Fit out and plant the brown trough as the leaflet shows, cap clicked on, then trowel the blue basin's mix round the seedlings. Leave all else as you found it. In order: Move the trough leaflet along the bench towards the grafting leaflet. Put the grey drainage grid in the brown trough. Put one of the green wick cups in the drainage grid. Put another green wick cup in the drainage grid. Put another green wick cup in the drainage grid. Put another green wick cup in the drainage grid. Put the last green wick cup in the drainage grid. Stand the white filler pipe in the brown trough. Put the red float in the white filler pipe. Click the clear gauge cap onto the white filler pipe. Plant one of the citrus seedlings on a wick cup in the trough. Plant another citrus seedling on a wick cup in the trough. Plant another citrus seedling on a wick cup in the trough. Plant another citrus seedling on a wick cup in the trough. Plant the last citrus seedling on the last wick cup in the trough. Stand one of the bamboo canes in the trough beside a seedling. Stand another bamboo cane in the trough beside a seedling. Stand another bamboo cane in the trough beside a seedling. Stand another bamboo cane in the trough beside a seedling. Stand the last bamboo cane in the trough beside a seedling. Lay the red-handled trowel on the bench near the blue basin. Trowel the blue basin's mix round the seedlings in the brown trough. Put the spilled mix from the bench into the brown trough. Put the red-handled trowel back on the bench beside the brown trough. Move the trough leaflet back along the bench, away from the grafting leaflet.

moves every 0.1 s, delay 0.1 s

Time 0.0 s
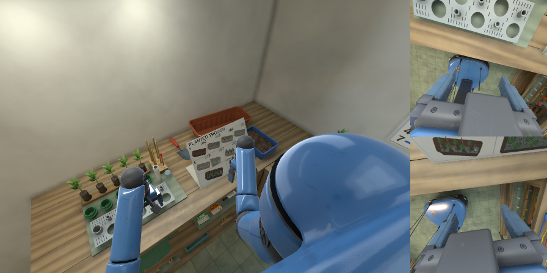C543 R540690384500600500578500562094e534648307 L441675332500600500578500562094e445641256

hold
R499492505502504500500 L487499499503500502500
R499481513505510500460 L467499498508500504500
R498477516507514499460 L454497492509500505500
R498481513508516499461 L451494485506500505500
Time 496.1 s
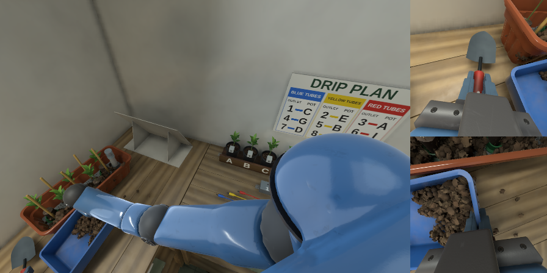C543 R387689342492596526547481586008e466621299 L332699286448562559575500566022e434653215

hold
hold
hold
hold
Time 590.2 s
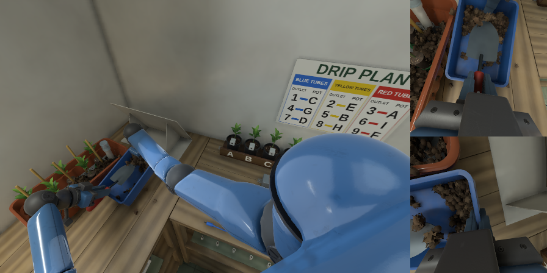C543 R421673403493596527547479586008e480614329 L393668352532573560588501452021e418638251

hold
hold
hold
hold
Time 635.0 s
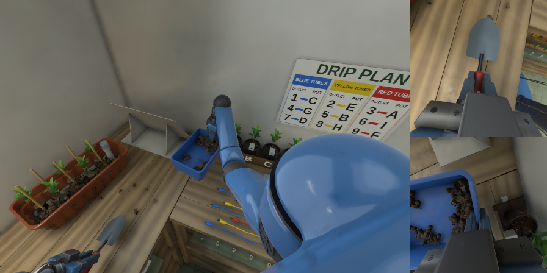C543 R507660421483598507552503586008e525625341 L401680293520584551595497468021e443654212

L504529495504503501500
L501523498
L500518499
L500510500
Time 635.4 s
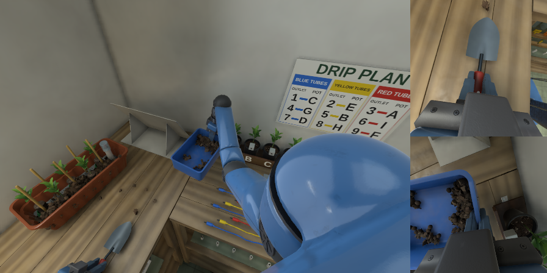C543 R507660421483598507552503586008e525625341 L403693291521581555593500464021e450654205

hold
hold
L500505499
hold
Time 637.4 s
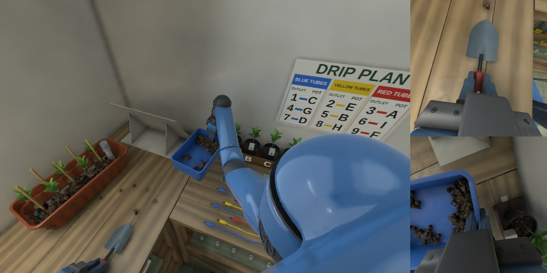C543 R507660421483598507552503586008e524625341 L402693292521580556593501464021e449654206

hold
hold
hold
hold
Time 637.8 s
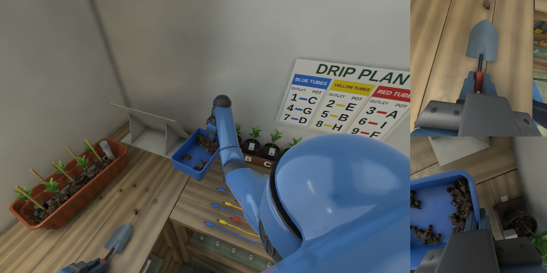C543 R507660421483598507552503586008e524625341 L402693292521580556593501464021e449654206

hold
hold
hold
hold
hold
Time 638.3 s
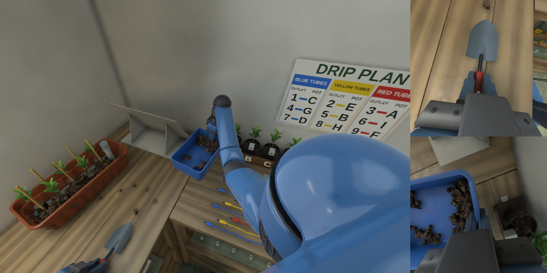C543 R507660421483598507552503586008e524625341 L402693292521580556593501464021e449654206

hold
hold
hold
hold
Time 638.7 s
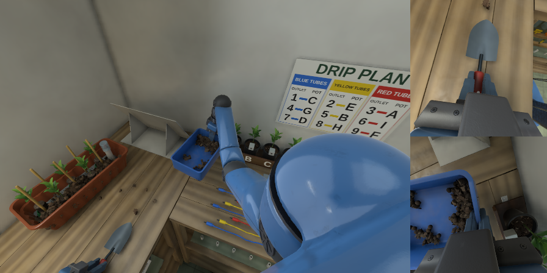C543 R507660421483598507552503586008e524625341 L402693292521580556593501464021e449654206

L500505499499500500523
hold
hold
hold
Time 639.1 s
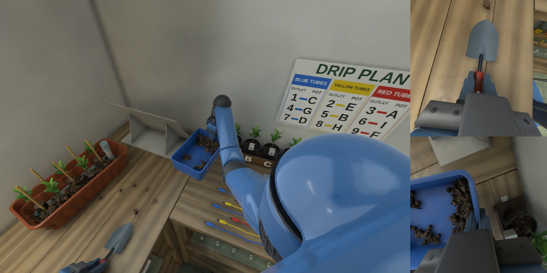C543 R507660421483598507552503586008e524625341 L402693292520580556593501464021e449654206

hold
hold
L500493497
L498480491
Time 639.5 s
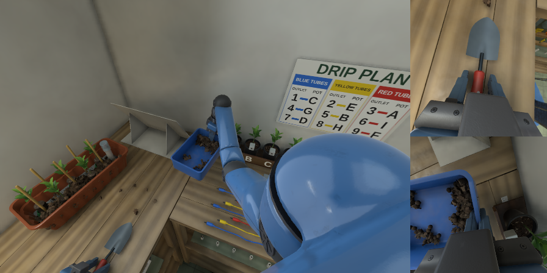C543 R507660421483598507552503586008e525625341 L403694291521581555593501464044e450654205

L496470487
L495467486
L495467486499500499500
L496467486
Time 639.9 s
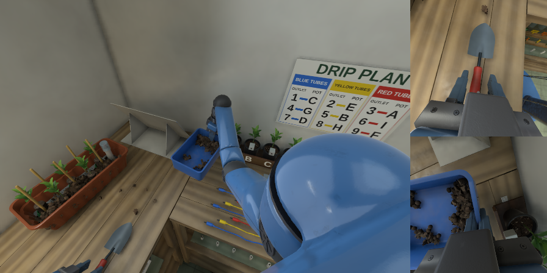C543 R507660421483598507552503586008e525625341 L401683286520581555593501465044e450654205

L497466489499499500500
L498464495498498501500
L502467508496496501500
L508476527493493502500
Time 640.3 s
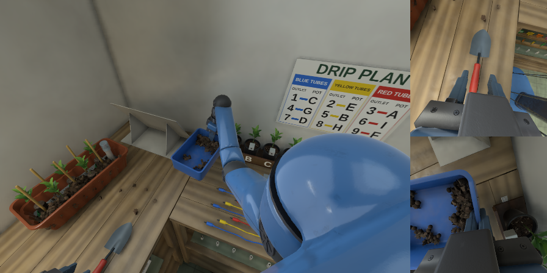C543 R507660421483598507552503586008e525625341 L400667282519582554594500466044e447654208

L512485541491491503484
L514493546491489503500
L515500546491488503500
L515506545490488502500
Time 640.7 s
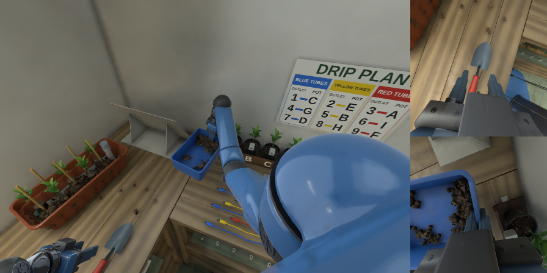C543 R507660421483598507552503586008e525625341 L404660298509589545598501480044e439653219

L515511543489487501500
L515515541488487500500
L514518537488488500500
L513521531488488499500
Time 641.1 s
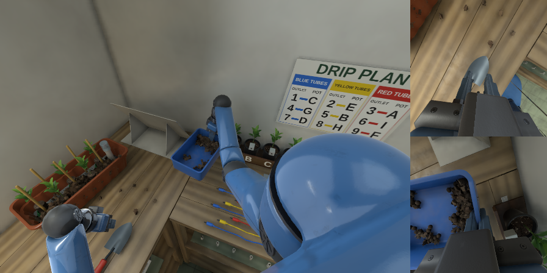C543 R507660421483598507552503586008e525625341 L411665318499596529600501499028e436649236

L514523525487489498500
L514525521487489497500
L512529521489490497500
L507534525491492498500
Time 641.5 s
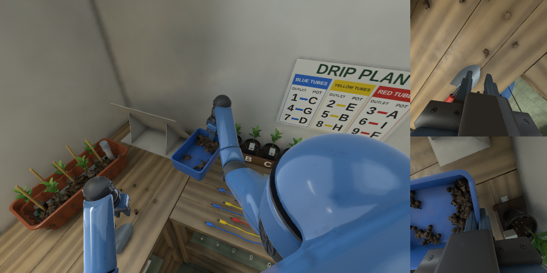C543 R507660421483598507552503586008e525625341 L418675330498600509599500517028e437643251

L502529522494495499500
L500515511
hold
hold
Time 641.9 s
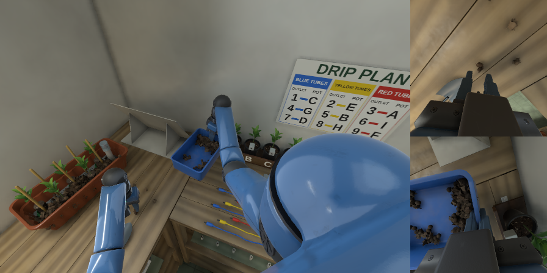C543 R507660421483598506552503586008e525625340 L420687338499600499597501525028e436636261

hold
hold
hold
L499500501
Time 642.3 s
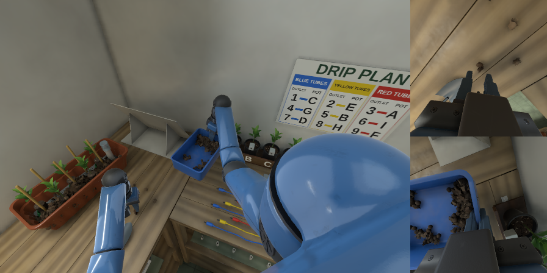C543 R507660421483598507552503586008e525625341 L420687339500600500597501525028e436636261

hold
L500500500
L500500499
hold
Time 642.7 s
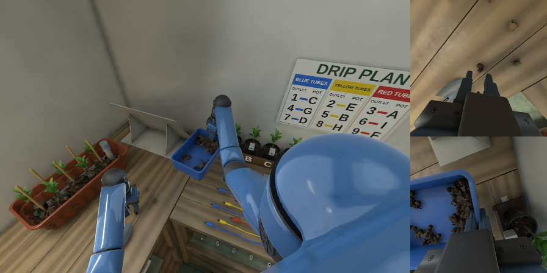C543 R507660421483598507552503586008e525625341 L419687339500600499597501525028e436636261

hold
hold
hold
hold
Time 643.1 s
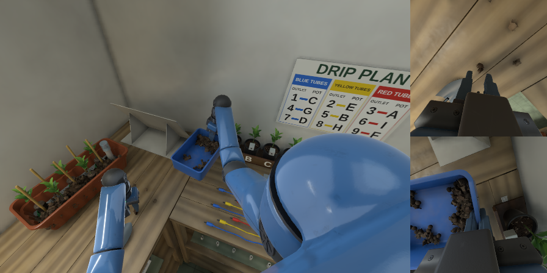C543 R507660421483598507552503586008e525625341 L419687339500600500597501525028e436636261

hold
hold
hold
hold
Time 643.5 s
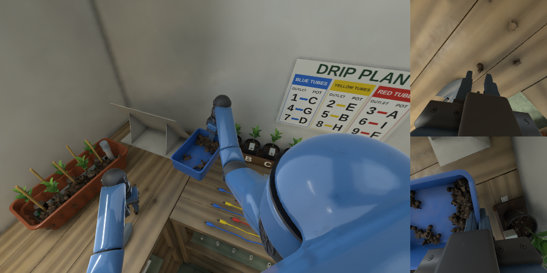C543 R507660421483598507552503586008e525625341 L419687339500600500597501525028e436636261

hold
hold
hold
hold
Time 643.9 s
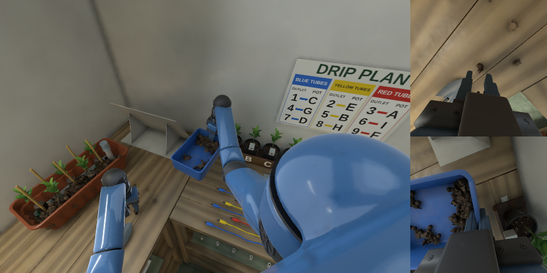C543 R507660421483598507552503586008e525625341 L419687339500600500597501525028e436636261

hold
hold
hold
hold
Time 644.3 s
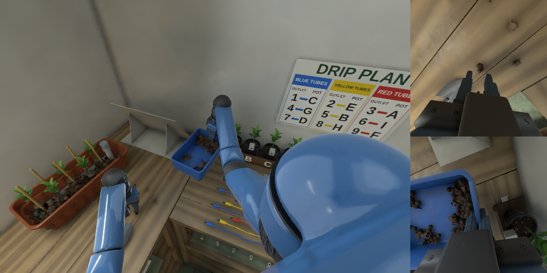C543 R507660421483598507552503586008e525625341 L419687339500600500597501525028e436636261

hold
hold
hold
hold
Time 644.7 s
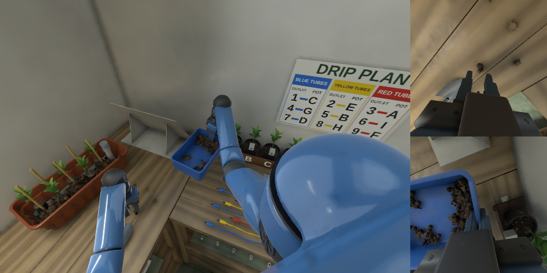C543 R507660421483598507552503586008e525625341 L419687339500600500597501525028e436636261

hold
hold
hold
hold
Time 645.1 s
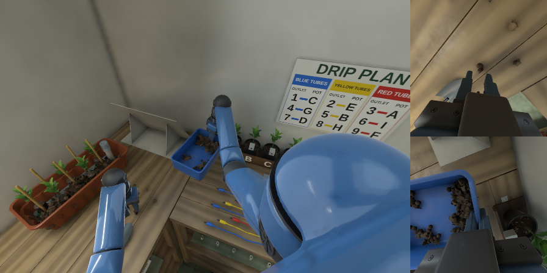C543 R507660421483598507552503586008e525625341 L419687339500600500597501525028e436636261

hold
hold
hold
hold
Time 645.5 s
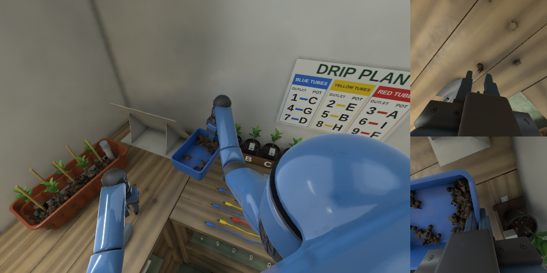C543 R507660421483598507552503586008e525625341 L419687339500600500597501525028e436636261

hold
hold
hold
hold
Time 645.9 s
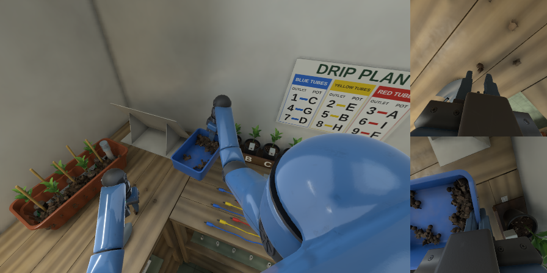C543 R507660421483598507552503586008e525625341 L419687339500600500597501525028e436636261

hold
hold
hold
hold
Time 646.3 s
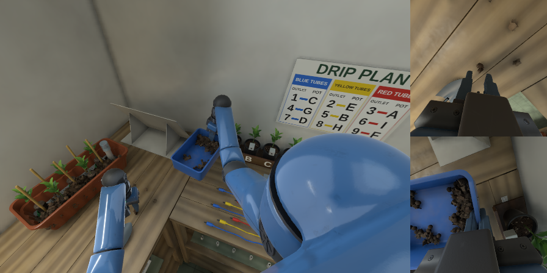C543 R507660421483598507552503586008e525625341 L419687339500600500597501525028e436636261

hold
hold
hold
hold
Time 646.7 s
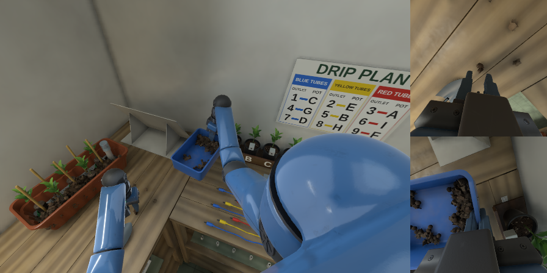C543 R507660421483598507552503586008e525625341 L419687339500600500597501525028e436636261

hold
hold
hold
L501501502500492499500
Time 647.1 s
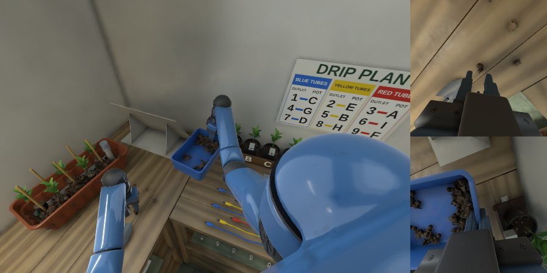C543 R507660421483598507552503586008e525625341 L419687339500600500597501525028e436636261

L501504504500484499500
L500507504500483500500
L501509503500486500500
L501512502501492500500
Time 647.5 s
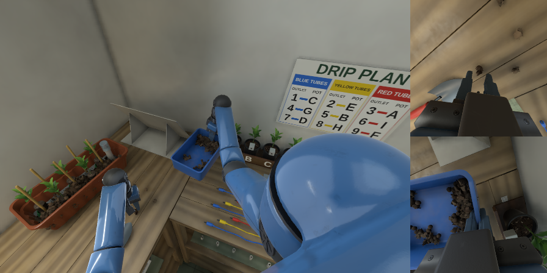C543 R507660421483598507552503586008e525625341 L419689340500600499591500542028e436635262

L500514500
L500515499
L500513500500500500500
L500508499
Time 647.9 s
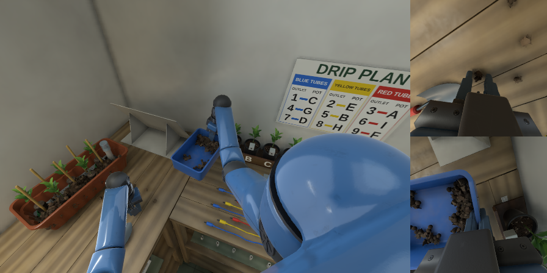C543 R507660421483598507552503586008e525625341 L420695341500600500587500548028e436635262

hold
hold
L501499500500500500497
L501499500500500500496
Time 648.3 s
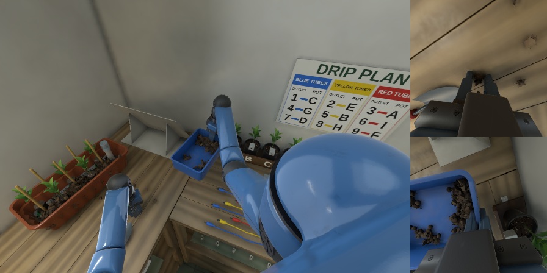C543 R507660421483598507552503586008e525625341 L420697341500600500587500548028e436635262

L500499500
hold
hold
L500500499500500500497
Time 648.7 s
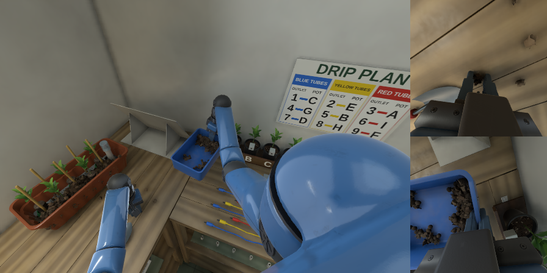C543 R507660421483598507552503586008e525625341 L420697341500600500587500548024e436635263

hold
L500499499500500500497
hold
L500500500500500500497
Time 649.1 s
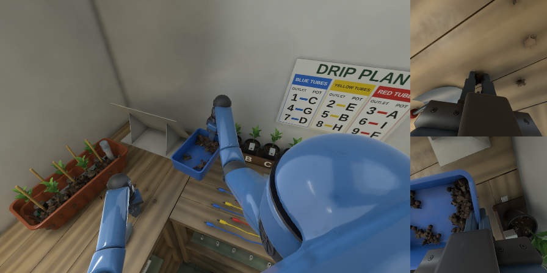C543 R507660421483598507552503586008e525625341 L420697341500600500587500548018e436635263

hold
L500499500500500500497
hold
L500499499500500500497
